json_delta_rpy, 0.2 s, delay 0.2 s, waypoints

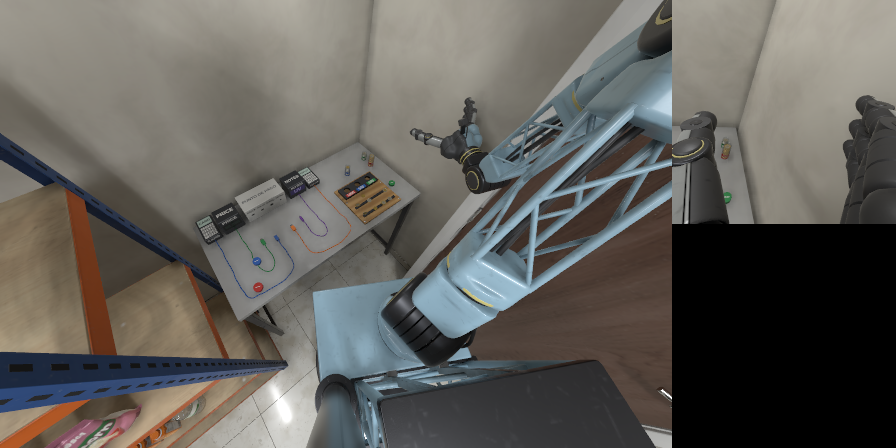R 650 -270 1251, 100 4 -7, 6 -94 33, 152, tips 0 -92 176, 30 90 178, 0 90 178, -30 90 178. Base. Camera 5 192 1727, 52 -7 -85, -14 -99 0

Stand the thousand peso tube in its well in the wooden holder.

{"arm": {"position": {"x": 3.0, "y": 3.0, "z": -1.2}, "rotation": {"roll": -0.1, "pitch": 0.1, "yaw": 0.0}, "index": {"index_x": 0.0, "index_y": -0.1, "index_z": 0.0}, "middle": {"middle_x": 0.0, "middle_y": -0.1, "middle_z": 0.0}, "ring": {"ring_x": 0.0, "ring_y": -0.1, "ring_z": 0.0}}, "base": {"forward": 46.1, "left": 3.3, "turn_left": 8.6}}
